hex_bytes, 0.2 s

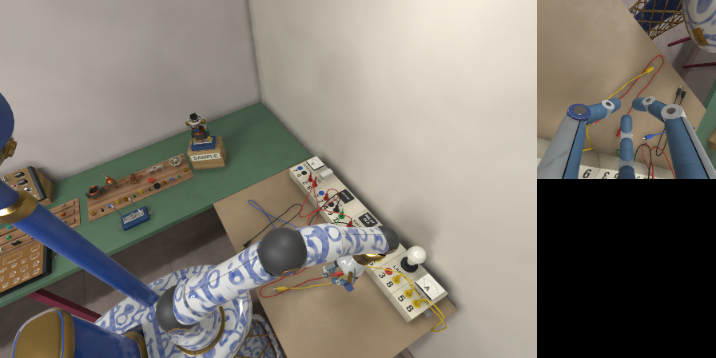R 116 899 329, -49 87 -3, -53 -27 80, 20, tips 0 -18 147, 16 9 146, -16 9 147. Base. Camera 1052, -8 76 64, 99 10 0

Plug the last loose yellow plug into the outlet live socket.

8A98F69C96DE9B885DDB5800800800800800800800800800800800800
